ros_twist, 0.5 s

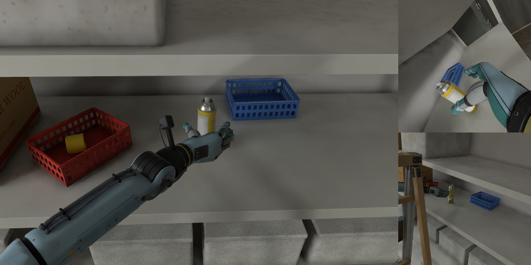R 233 -692 150, -8 -98 -18, -100 8 2, 95, tips 15 -8 124, 21 102 126, 4 102 125, -13 103 122, -28 101 104. Camera 293 -22 617, -5 -81 -59, -100 5 1

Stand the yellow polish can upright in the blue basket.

twist: {linear: {x: -0.010, y: -0.138, z: -0.025}, angular: {x: 0.00, y: 0.00, z: 0.00}}
gripper: {position: 0.077}
thumb: {thumb_x: 0.000, thumb_y: 0.017, thumb_z: 0.000}
index: {index_x: 0.000, index_y: -0.015, index_z: 0.000}
middle: {middle_x: 0.000, middle_y: -0.016, middle_z: 0.000}
ring: {ring_x: 0.000, ring_y: -0.017, ring_z: 0.000}
little: {little_x: 0.001, little_y: -0.013, little_z: 0.006}
